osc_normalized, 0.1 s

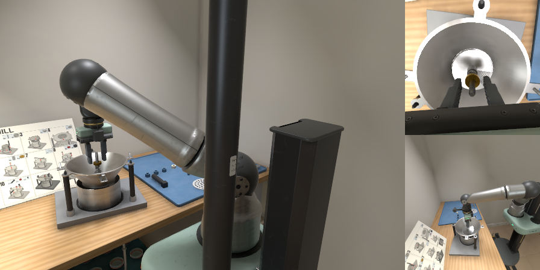R 583 125 189, 0 0 -100, 0 -100 0, 39. Base. Camera -353 437 567, 72 -63 -29, -65 -76 2

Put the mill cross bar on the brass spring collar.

[-0.009, -0.044, 0.112, -0.001, 0.001, -0.028, 0.30, 0.000, 0.000, 0.000]
